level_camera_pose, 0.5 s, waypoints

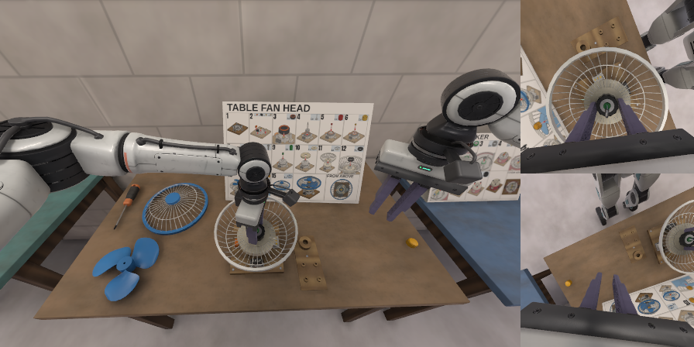R 288 343 238, 0 100 0, -86 0 51, 26. L -13 469 258, 0 100 1, -27 1 -96, 51. Base. Camera 572, 0 68 73, 100 0 0
R572586310500600500414500551026 L497617315500600501473501404051 B500500500

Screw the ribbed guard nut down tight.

L497617315501600500402501480041
